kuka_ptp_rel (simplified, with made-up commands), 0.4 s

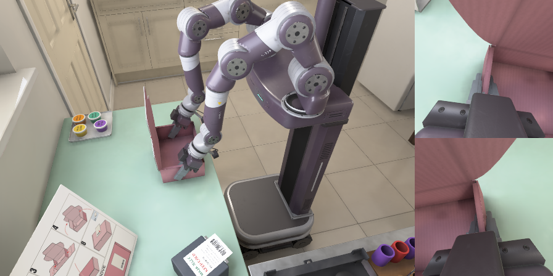R joints -17 57 28 101 14 -40 3, 469 -101 26, 55 0 -83, 0 -100 0, 14. L joints -10 29 81 63 13 -28 -3, 471 139 31, 58 0 -81, 0 -100 0, 13. Torso joints 758. Base. Camera 475 818 833, -13 -72 -68, -98 20 -3

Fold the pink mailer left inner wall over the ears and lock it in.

R: PTP_REL {A1 -0.04, A2 0.20, A3 -0.12, A4 -0.20, A5 0.08, A6 0.19, A7 -0.06}
R: GRIP(9.8)
L: PTP_REL {A1 -0.03, A2 4.15, A3 -0.50, A4 -2.98, A5 -0.18, A6 -0.58, A7 0.31}
L: GRIP(9.9)
